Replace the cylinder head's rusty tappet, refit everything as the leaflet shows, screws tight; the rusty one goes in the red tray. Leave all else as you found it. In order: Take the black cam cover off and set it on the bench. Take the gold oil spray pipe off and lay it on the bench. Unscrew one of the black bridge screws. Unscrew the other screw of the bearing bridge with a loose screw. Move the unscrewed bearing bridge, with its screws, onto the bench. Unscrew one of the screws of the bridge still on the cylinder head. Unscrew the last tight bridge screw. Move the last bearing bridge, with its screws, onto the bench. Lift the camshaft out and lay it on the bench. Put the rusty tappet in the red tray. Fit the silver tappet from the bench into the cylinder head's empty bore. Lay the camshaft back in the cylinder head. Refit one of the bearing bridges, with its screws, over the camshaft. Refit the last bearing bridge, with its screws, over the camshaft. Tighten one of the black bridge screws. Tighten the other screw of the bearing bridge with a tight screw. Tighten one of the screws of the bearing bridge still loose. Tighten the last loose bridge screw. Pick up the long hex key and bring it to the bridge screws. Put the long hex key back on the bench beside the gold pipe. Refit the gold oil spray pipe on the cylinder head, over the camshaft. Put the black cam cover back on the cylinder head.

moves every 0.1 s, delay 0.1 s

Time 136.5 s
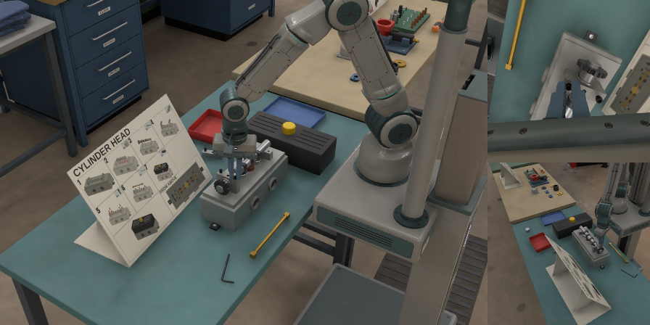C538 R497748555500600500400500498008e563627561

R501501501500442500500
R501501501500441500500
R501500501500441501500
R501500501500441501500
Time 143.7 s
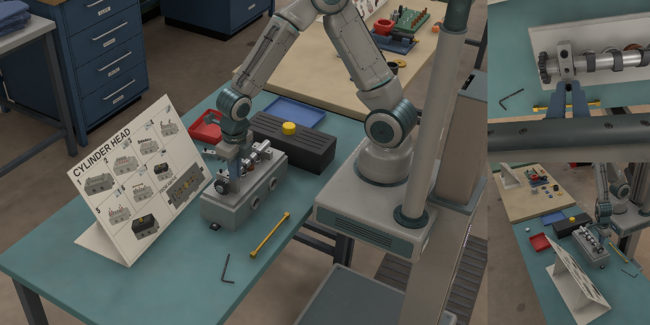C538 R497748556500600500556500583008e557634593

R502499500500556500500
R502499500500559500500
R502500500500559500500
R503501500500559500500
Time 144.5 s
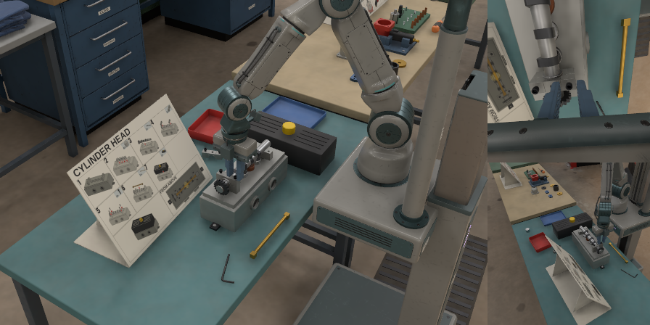C538 R497748555500600500575500433022e561629578

R501500500500559500500
R501500500500558500500
R502500500500558500500
R502500500500559500500
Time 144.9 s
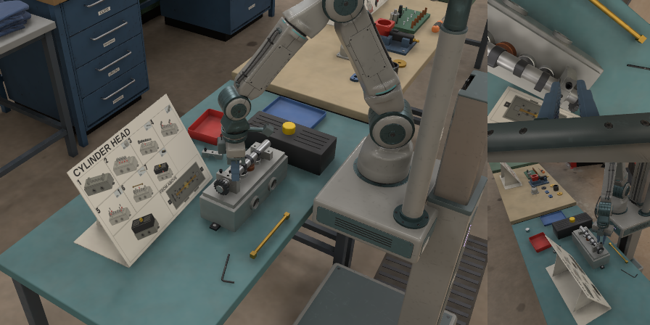C538 R497747556500600500495500400022e562628572

R502501500500559500500
R502501500500559500500
R502500501500558500500
R502500501500558500500
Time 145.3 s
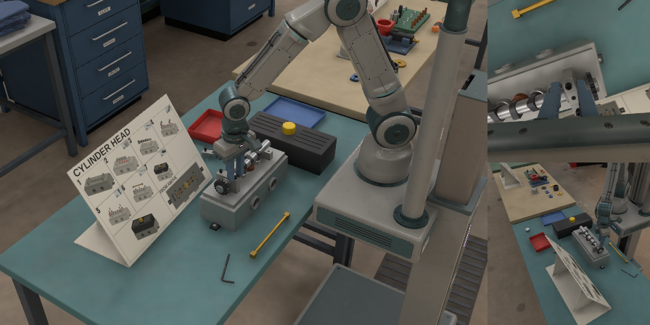C538 R497747555500600500419500442022e563627566

R501500500500559500500
R501501500500559500500
R502501500500558500500
R502501500500558501500
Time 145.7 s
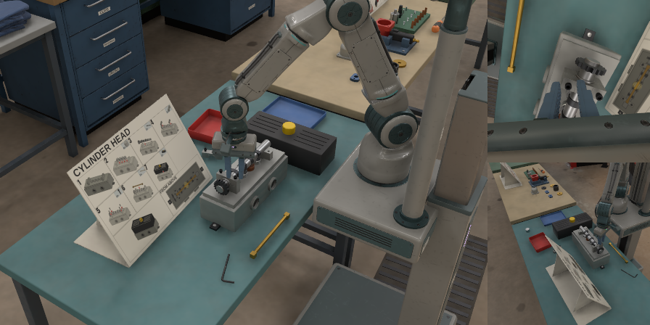C538 R497747556501600500404501526022e563627561

R502502500500559501500
R502502500500555500500
R502501501500534500500
R501500501500512500500
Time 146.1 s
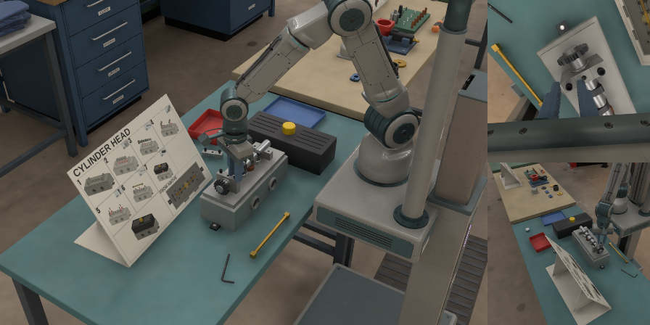C538 R497748555500600500454500589022e564628556

hold
hold
R502501500500475500478
R502501500500450500500
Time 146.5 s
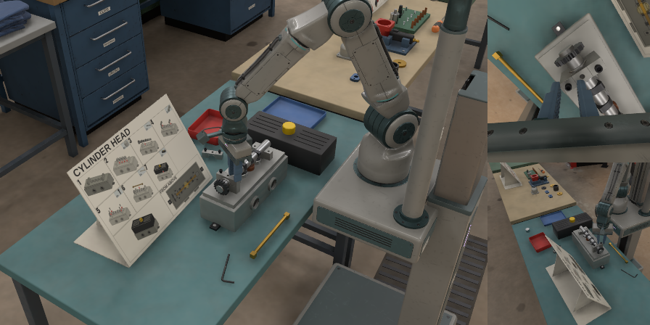C538 R497748556500600500453500588022e564628555

R501500500500441501500
R502500500500441501500
R502500500500441500500
R502500500500441500500e489504515
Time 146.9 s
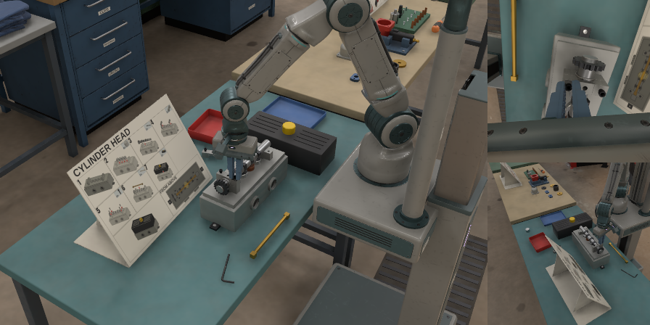C538 R497748556500600500402500520009e563628560

R501500500500442500500
R501500500500442500500
R501500500500441500500
R501500500500441500500
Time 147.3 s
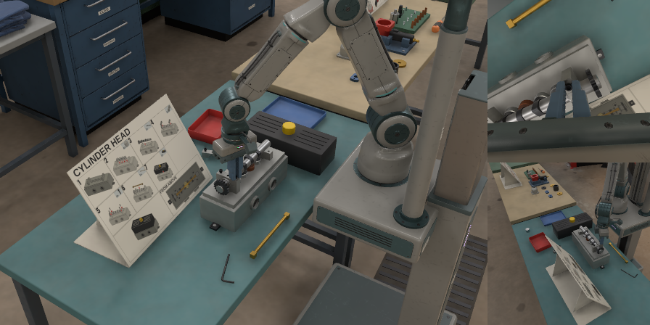C538 R497748555500600500423500437009e562627566

R501500500500442500500
R501500500500442500500
R501500500499441500500
R501500500499441500500
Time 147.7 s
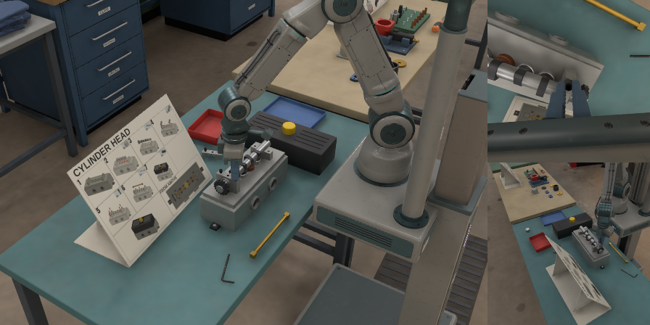C538 R497748555500600500500500400009e561628571

R501500500500441501500
R501500500500441501500
R501499501500442500500
R501499501500442500500
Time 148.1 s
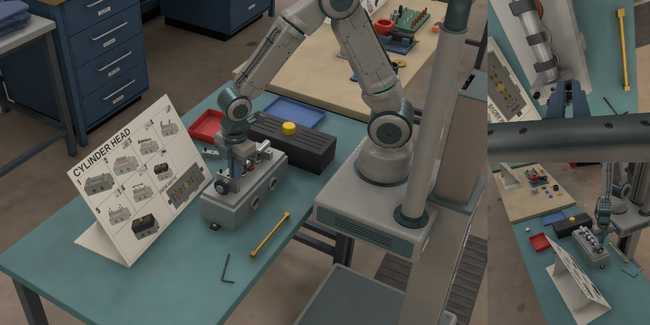C538 R497748555500600500578500438009e560629578

R501499501500441501500
R501499500500441501500
R501499500500441501500
R501499500500441500500
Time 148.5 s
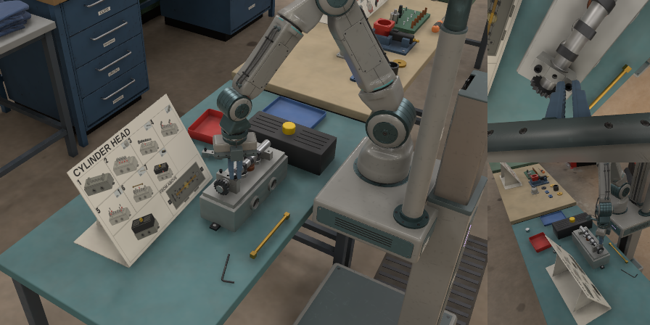C538 R497748555500600500598500522009e559631585

R501499501500442500500
R501499501499450501500
R501499501499491501500
R501499500500535500513
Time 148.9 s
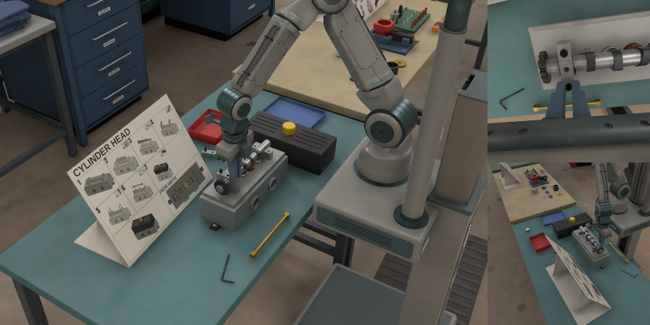C538 R497748555500600500557500582009e557634593

R501499500500555500500
R502500501500559500500
R503501501500560500500
R502500500500559500500
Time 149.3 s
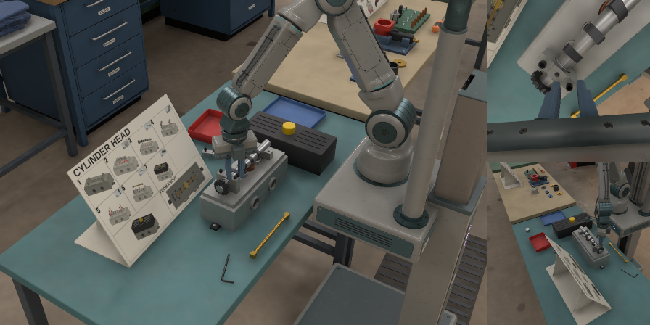C538 R497748556500600500599500516022e559631586

R502499500500558500500
R502499500500559500500
R502499500500559500500
R502499500500558500500
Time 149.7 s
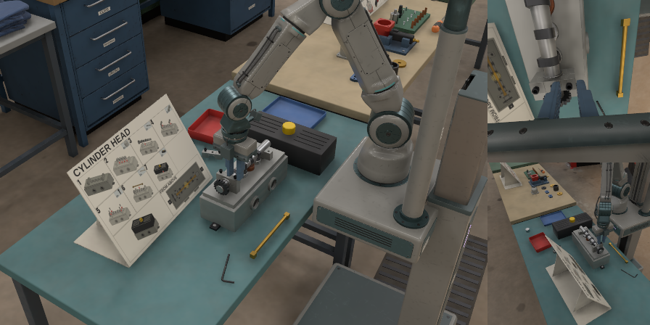C538 R497747555500600500574500433022e561629578

R502500501500558500500
R501500500500559500500
R501500500500559500500
R502500500500558500500
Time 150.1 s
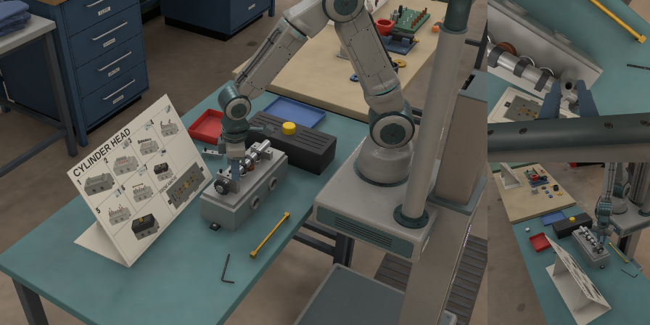C538 R497747555500600500494500400022e562628572

R502501500499558500500
R502501500499559500500
R502500501500559500500
R502500500500559500500
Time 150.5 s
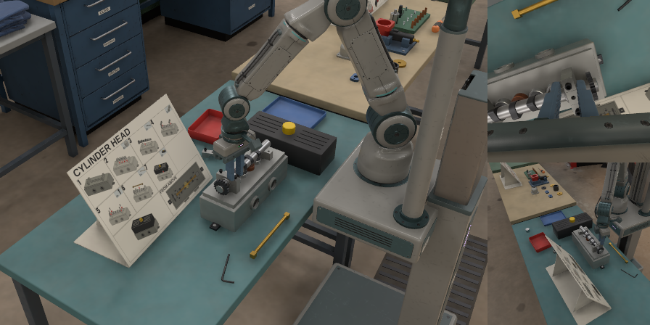C538 R497747555500600500419500442022e563627567

R502500500500559500500
R501501501500558500500
R501501500500558500500
R502501500500559500500e492505489
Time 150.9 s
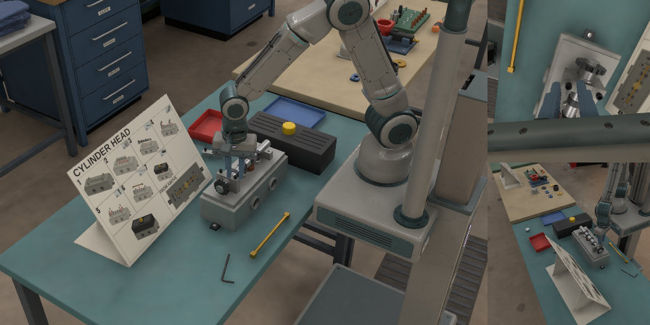C538 R497747556500600500403500526022e563627561

R502502500500559500500
R502502501500555500500
R502501500501534500500
hold
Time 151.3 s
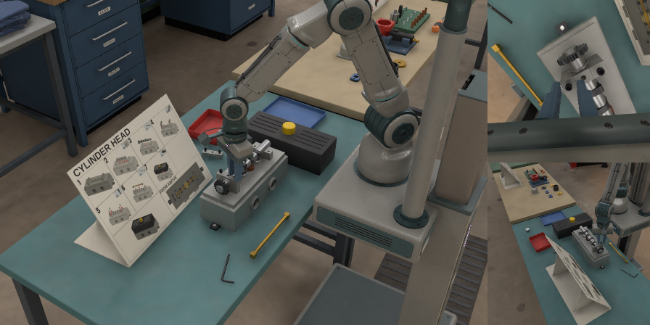C538 R497748556500600500454500589022e564628557

hold
hold
R501500501500475500478
R501500500500451500500
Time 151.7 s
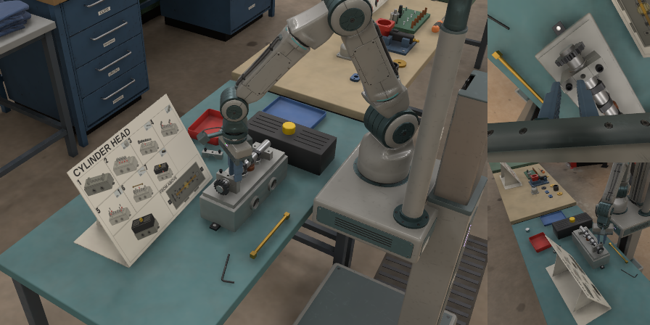C538 R497748555500600500453500588020e564628556

R502500500499442500500
R502500500499441500500
R502500500500441500500
R501500500500441501500
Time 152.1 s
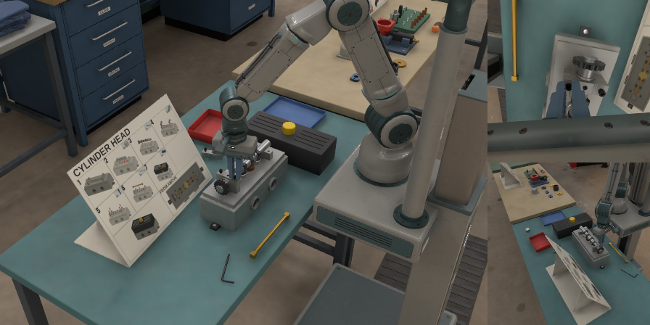C538 R497748556500600500402500520008e563627561

R501500500500441500500
R501500500500442500500
R501500500499442500500
R501500500499441500500
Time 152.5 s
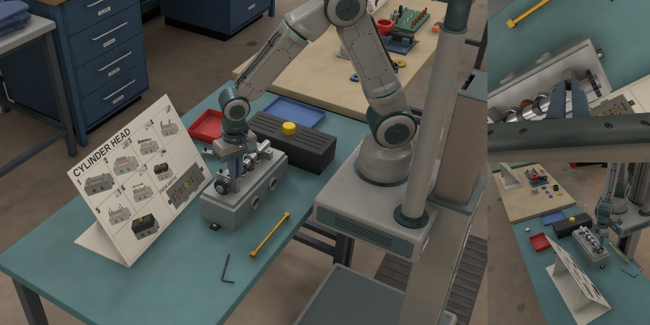C538 R497748555500600500422500437008e562627566

R501500500500441500500
R501500500500441501500
R501500500500441501500
R501500500500442501500
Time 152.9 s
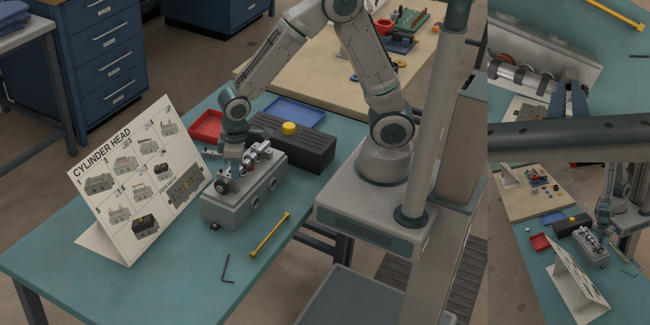C538 R497748555500600500501500400008e562628572

R501500500500442500500
R501500500500441500500
R501500500500441500500
R501500501500442501500
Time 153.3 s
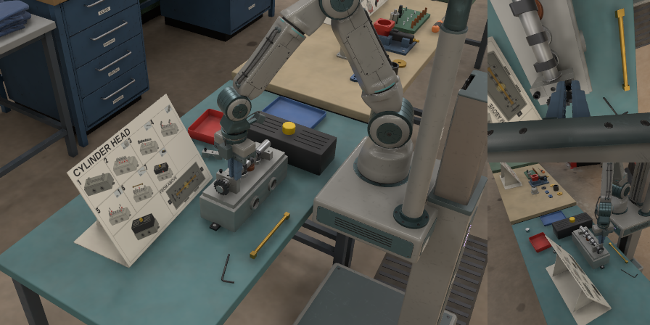C538 R497748555500600500578500438008e561629577

R501500501499442501500e488510522
R501499501500441500500
R501499500500441500500
R501499500500442501500
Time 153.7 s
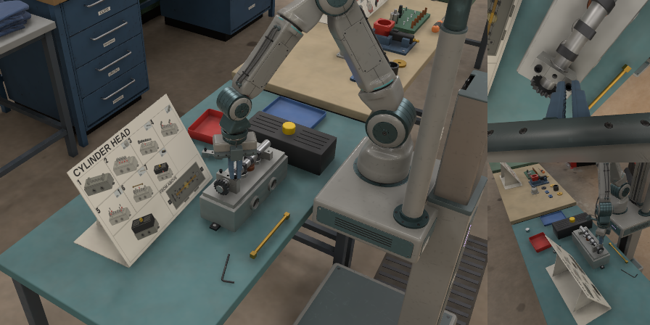C538 R497748555501600500598499522008e559631585

R501499500499442501500
R501499501500449500500
R501499501500490500500
R501499501500535501514
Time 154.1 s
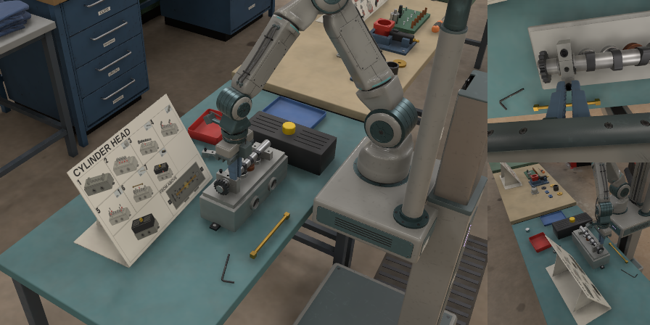C538 R497748555501600500556500583008e557634594

R501500500500556501500
R502500500500560500500
R502500501500559500500
R502500501500559500500
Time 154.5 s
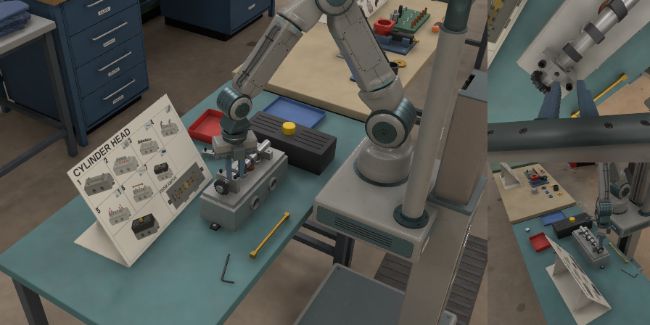C538 R497748555500600500599500516022e559631587

R502500500500559500500
R502499500500559500500
R502498500500558500500
R502499500500558500500
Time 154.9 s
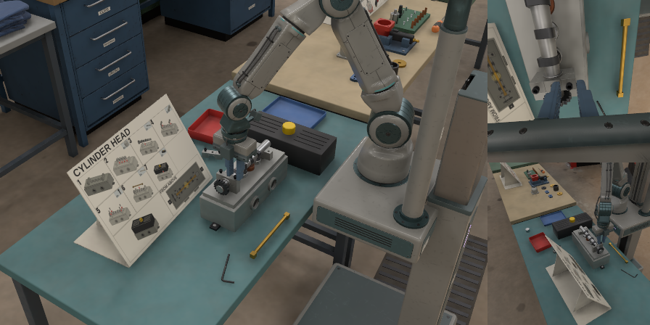C538 R497747555500600500574500433022e561629579

R502500500500559500500
R502500500499559500500
R502500501499558500500
R502500501500558500500
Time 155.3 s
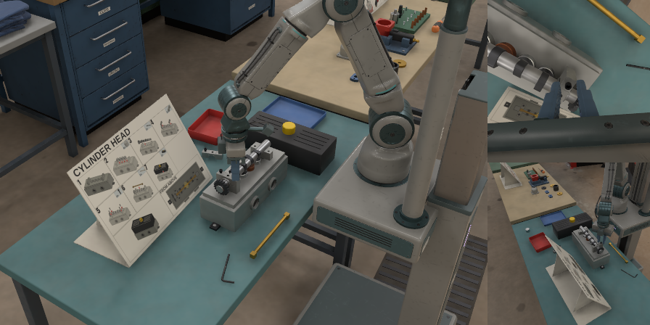C538 R497747555500600500494500400022e562628572

R501501500500559500500
R501501500500559500500
R502500500500559500500
R502500500500558500500
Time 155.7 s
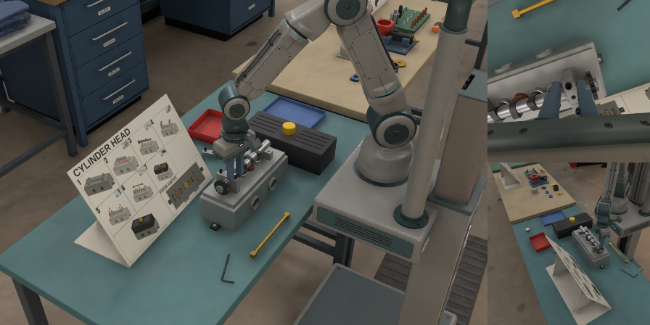C538 R497747556500600500419500442022e563627567

R502500500500558500500
R501500500500559500500
R502501501500559500500
R502502501500558500500
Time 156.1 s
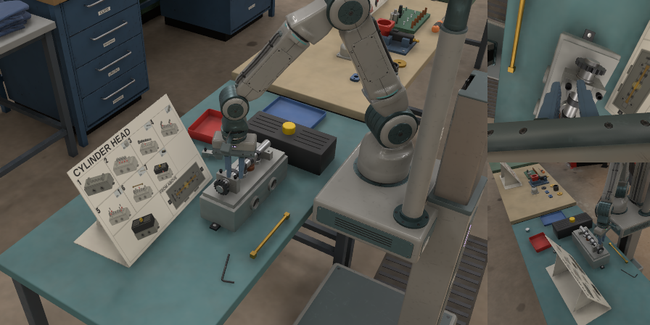C538 R497747555500600500404500527022e563627562

R502502500500558500500
R501502500500555500500
R502501500500534500500
R502500500501512500500
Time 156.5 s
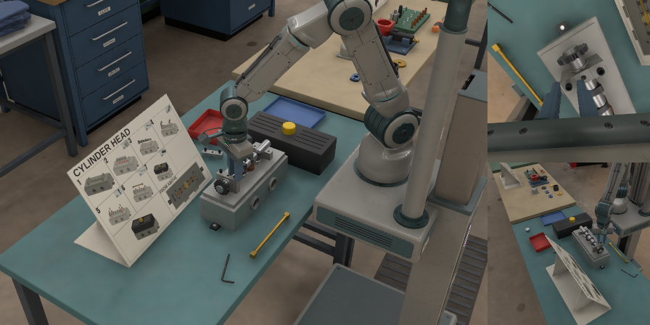C538 R497748555500600499453501588022e564628556

hold
hold
R501501500500475501478
R501501500499450501500
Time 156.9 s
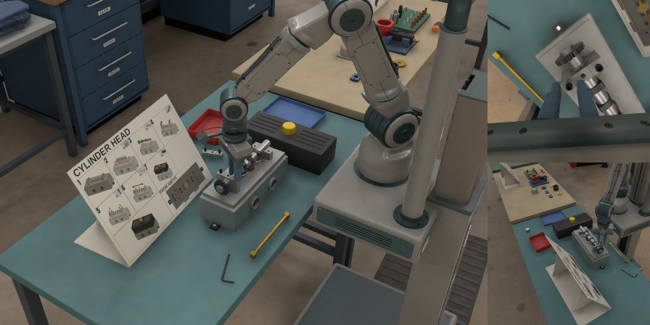C538 R497748555500600500453500588022e564628555

R502500501500442500500
R502500501500441500500
R502500501500441500500
R502500501500441500500e489505515
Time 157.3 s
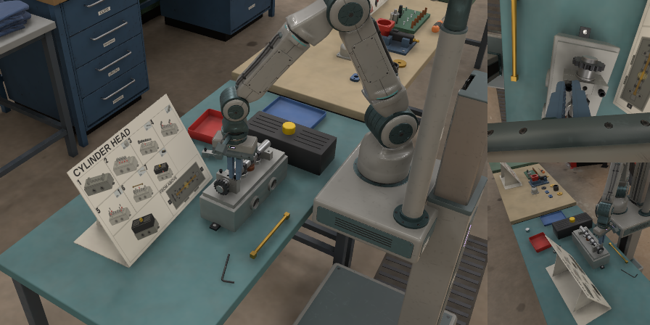C538 R497748555500600500402500520009e563627560

R502500501500441500500
R501500501500442500500
R501500501500442500500
R501500501500441500500
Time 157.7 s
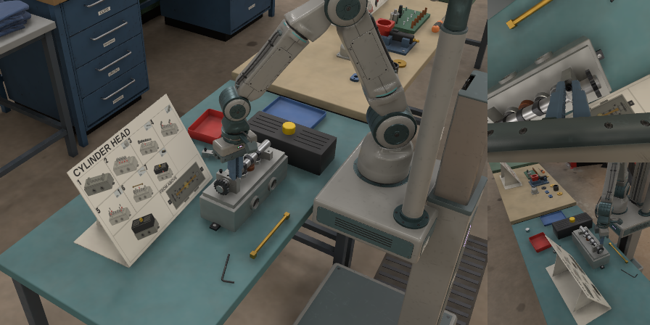C538 R497748555500600500423500437009e563627567

R501500501500441500500
R501500501500442501500
R500500501500442501500
R500499500500441500500
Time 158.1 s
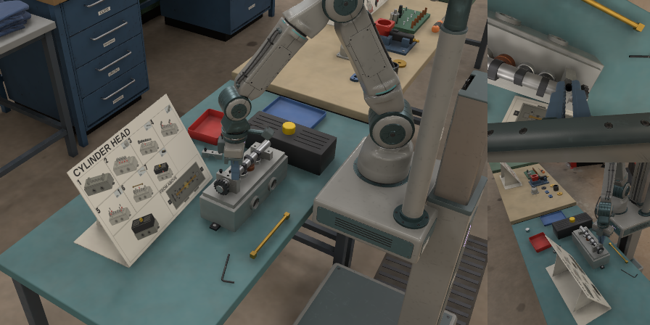C538 R497748555500600500500500400009e562628572

R500499500500441500500
R500499500500441501500
R500499500500441501500
R500499500500442501500
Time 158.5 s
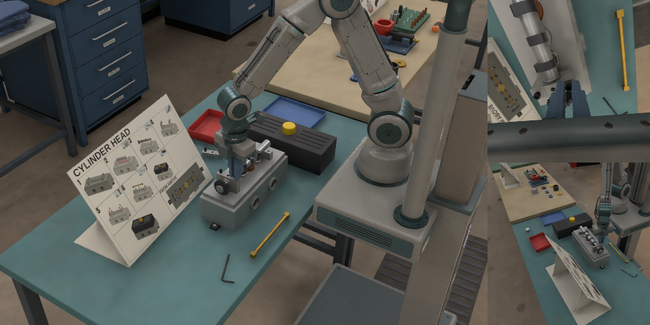C538 R497748556501600500578499438009e561629578

R501499500499442501500
R501499500499441501500
R501499500500441501500
R501499500500441501500
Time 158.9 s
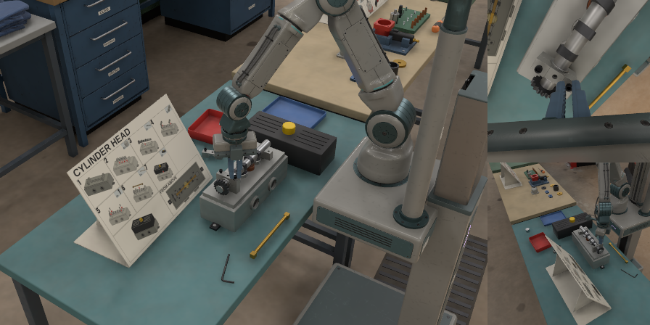C538 R497748556501600500598500522009e559631585

R501498500500441501500e486515526
R501497500500442501500
R501496500500442500500
R501495501500446500500
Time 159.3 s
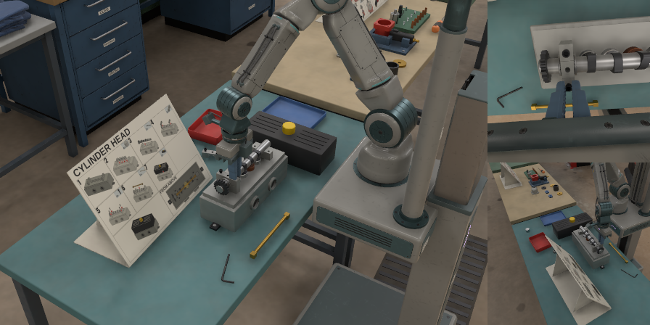C538 R497748555500600500544500590009e557634595

R501495501499466501500
hold
R503501500500498500500
hold
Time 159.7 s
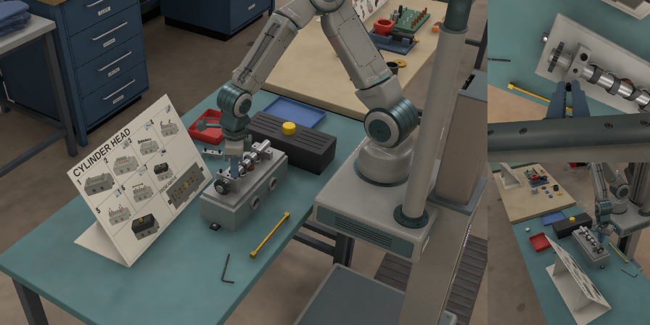C538 R497746556500600500504500600008e557637602

hold
R503502500500495500500
R503504500500489500500
R502503500500487500500
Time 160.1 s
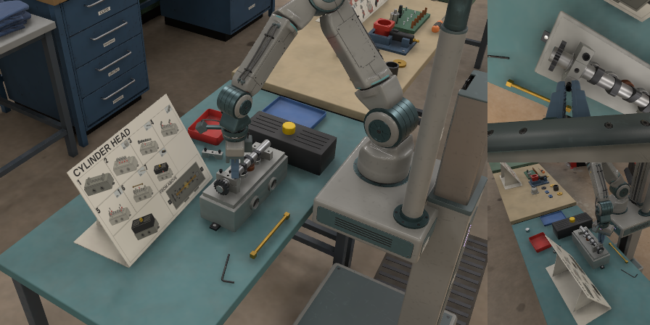C538 R497747555500600500498500600008e556638602

R502501500500486500514
R502500500500486500500
R502500500500487500500
R502500501500492500500
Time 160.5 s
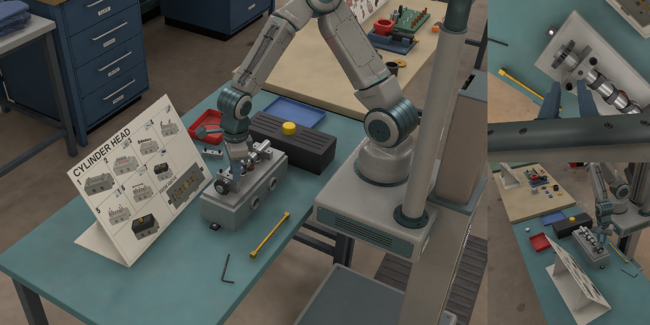C538 R497748555500600500477500597022e555639604

R502500501
hold
hold
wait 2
R502495500500507501500
